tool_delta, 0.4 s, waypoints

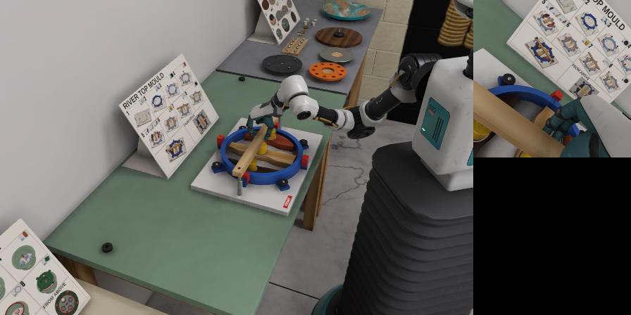R 74 841 1203, 1 100 4, -92 0 39, 24, tips 16 25 124, 25 64 126, 7 64 125, -10 43 56, -22 42 51. Base. Camera 970, 0 61 79, 100 1 0

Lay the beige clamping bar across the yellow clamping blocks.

R500500505500500500485t505530490i496481493m499488495r500500500l500500500 B500500500
